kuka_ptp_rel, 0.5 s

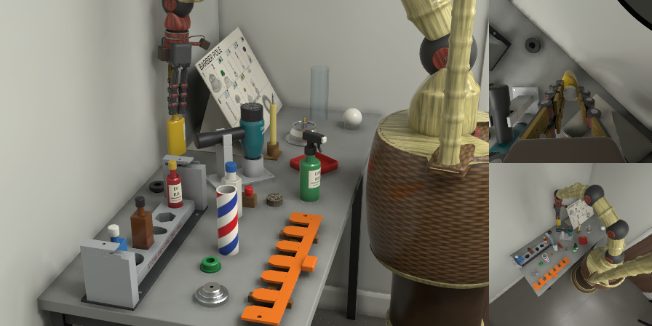R joints -6 28 31 65 5 52 -52, 733 92 181, 6 8 -100, 82 -58 0, 22. Torso joints 255. Camera -294 1675 874, 42 -81 -42, -89 -45 -2

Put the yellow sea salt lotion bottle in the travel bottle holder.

PTP_REL {A1 -7.49, A2 -6.35, A3 -1.44, A4 3.54, A5 -1.64, A6 3.42, A7 20.17}
GRIP(0.0)
